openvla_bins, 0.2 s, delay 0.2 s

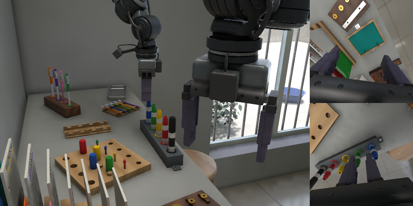R -27 -23 945, -2 94 34, -7 -34 94, 23. L 101 58 437, -1 94 34, 90 15 -40, 94. Base. Camera 442, 1 -94 -34

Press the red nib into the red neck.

120 144 96 128 128 128 62 128 128 128 128 128 128 255 128 128 128
